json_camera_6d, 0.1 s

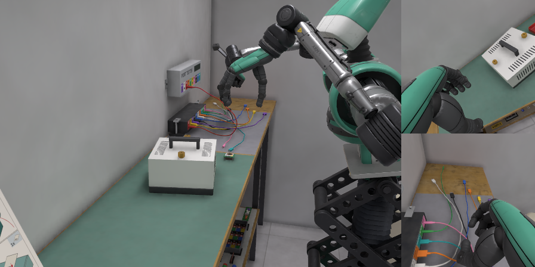R 113 -204 1855, -38 76 53, 61 -23 76, 13, tips 17 27 106, 18 66 108, 7 43 74, -10 40 66, -21 39 60. L 107 -81 1020, -1 95 30, 97 8 -22, 61, tips 15 -9 125, 21 -85 126, 4 -85 125, -12 -86 122, -27 -87 110. Base. Camera 538, 1 -95 -30
{"right": {"position": [0.113, -0.204, 1.855], "rotation": [-0.701, -0.607, 0.375, 0.605, -0.228, 0.763], "gripper": 0.013, "thumb": [0.017, 0.027, 0.106], "index": [0.018, 0.066, 0.108], "middle": [0.007, 0.043, 0.074], "ring": [-0.010, 0.040, 0.066], "little": [-0.021, 0.039, 0.060]}, "left": {"position": [0.107, -0.081, 1.020], "rotation": [0.234, -0.293, 0.927, 0.972, 0.080, -0.220], "gripper": 0.061, "thumb": [0.015, -0.009, 0.125], "index": [0.021, -0.085, 0.126], "middle": [0.004, -0.085, 0.125], "ring": [-0.012, -0.086, 0.122], "little": [-0.027, -0.087, 0.110]}, "base": [0.000, 0.000, 0.000]}

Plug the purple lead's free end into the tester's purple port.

{"right": {"position": [0.150, -0.195, 1.894], "rotation": [-0.618, -0.635, 0.463, 0.710, -0.199, 0.675], "gripper": 0.013, "thumb": [0.017, 0.027, 0.106], "index": [0.018, 0.066, 0.108], "middle": [0.007, 0.043, 0.074], "ring": [-0.010, 0.040, 0.066], "little": [-0.021, 0.039, 0.060]}, "left": {"position": [0.107, -0.081, 1.020], "rotation": [0.234, -0.293, 0.927, 0.972, 0.080, -0.220], "gripper": 0.061, "thumb": [0.015, -0.009, 0.125], "index": [0.021, -0.084, 0.126], "middle": [0.004, -0.084, 0.125], "ring": [-0.012, -0.086, 0.122], "little": [-0.027, -0.087, 0.109]}, "base": [0.000, 0.000, 0.000]}
